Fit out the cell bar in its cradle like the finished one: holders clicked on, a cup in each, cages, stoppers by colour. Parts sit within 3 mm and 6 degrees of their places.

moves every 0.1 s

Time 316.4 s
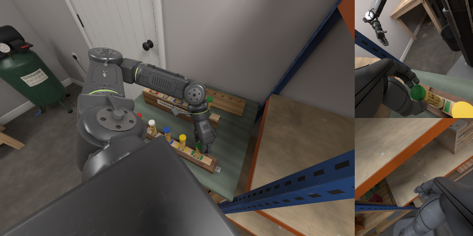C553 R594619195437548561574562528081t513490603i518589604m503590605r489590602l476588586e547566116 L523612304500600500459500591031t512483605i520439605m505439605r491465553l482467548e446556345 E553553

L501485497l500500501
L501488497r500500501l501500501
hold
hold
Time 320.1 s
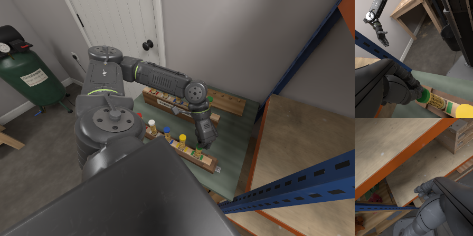C553 R594618195437548561574562528081t513490603i518589604m503590605r489590602l476588586e547566116 L524610304500600500459500591000t513463604i520459605m505459605r492465547l482465543e447555345 E553553

L496478502500498500500
L490472505500496500500t501493497i499504498m500503498r500499500
L476472517500491500500t500502500i500495501m500494501r500500501l500500501
L461477529500487500500t500520502i501480502m501478502r500501503l500501503
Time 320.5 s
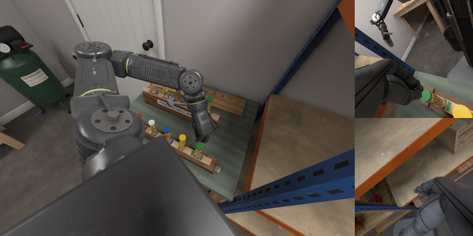C553 R594619195437548561574562528081t513490603i518589604m503590605r489590602l476588586e546566116 L519601307500600500454500589000t513464604i521456606m505456605r492464548l481465544e441551344 E553553

L449484538500484500500t500532501i500470501m501468501r500502507l500501504
L444490541499483500500t500530500i500474499m500472499r500501504
L443494541500482500500i499482498e445473447
L444497542500482500500r500500502l500500501
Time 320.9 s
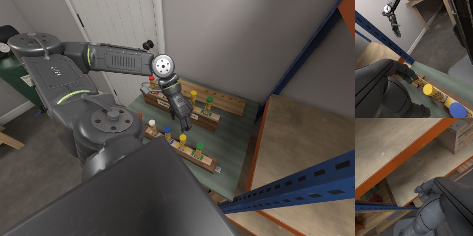C553 R594618195437548561574561528081t513490603i518589604m503590605r489590602l476588586e547566116 L501597321501600500436501577055t513495605i521427605m506426605r492466552l481466547e420540328 E553553

L444498542500482500500r500501503l500500501
L443500543500483501500
L443500543500483501500r500500502l501501502
L443501543500483501500l501501502
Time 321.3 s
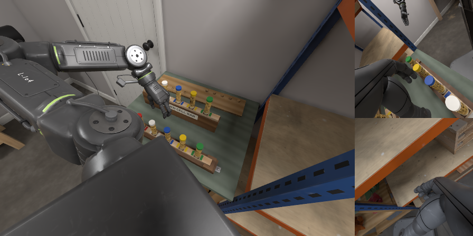C553 R594619195437548561574561528081t513490603i518589604m503590605r489590602l476588586e547566116 L482597336501600500422501563059t513496604i520425605m505425605r492466555l482467549e409535312 E553553

L444502543500482501500
L444503543500482501500
L446503542500483501500
L450503538500485501500
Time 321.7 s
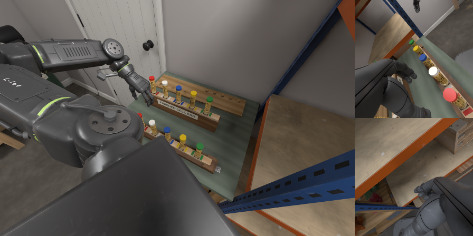C553 R594619195437548561574561528081t513490603i518589604m503590605r489590602l476588586e547566116 L463598350502600499411502545059t513496604i520425605m505425605r492466556l482467550e405534305 E553553

L460503531500488501500
L471502523501491501500
L483502513
hold
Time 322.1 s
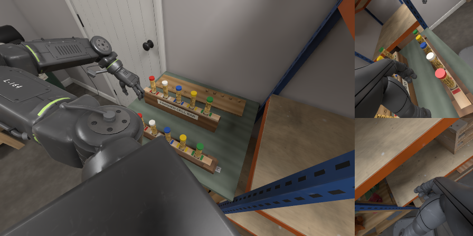C553 R594618195437548561574561528081t513490603i518589604m503590605r489590602l476588586e547566116 L454598357501600500407501536059t513496604i520425605m505425605r492466556l482467550e405535304 E553553

L498501501500499501500
hold
hold
hold
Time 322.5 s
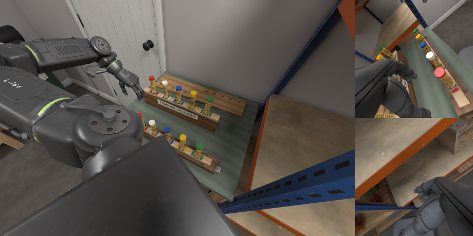C553 R594619195437548561574561528081t513490603i518589604m503590605r489590602l476588586e547566116 L453599357501600500406501535059t513496604i520425605m505425605r492466556l482467550e405534304 E553553

hold
hold
hold
hold
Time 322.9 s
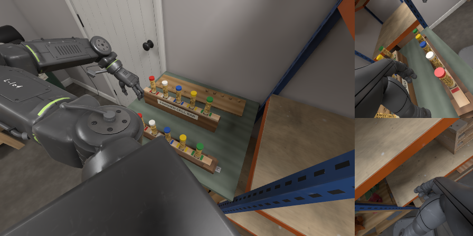C553 R594619195437548561574561528081t513490603i518589604m503590605r489590602l476588586e547566116 L453599357501600500406501535059t513496604i520425605m505425605r492466556l482467550e405534304 E553553

hold
hold
hold
hold
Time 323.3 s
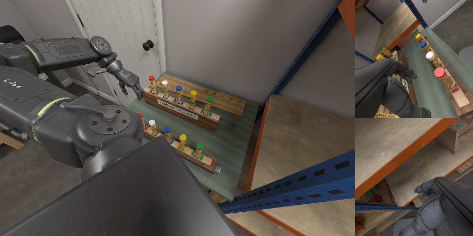C553 R594619195437548561574561528081t513490603i518589604m503590605r489590602l476588586e547566116 L453599357501600500406501535059t513496604i520425605m505425605r492466556l482467550e405534304 E553553

done
